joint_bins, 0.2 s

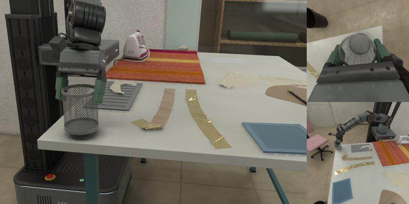R joints 70 68 43 -13 45 30, 275 -674 846, -1 -43 -90, -100 5 -1, 78. Torso joints 458. Camera 505 -1299 1067, -9 94 -33, 99 11 3

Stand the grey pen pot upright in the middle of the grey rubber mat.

127 107 151 128 125 128 196 128
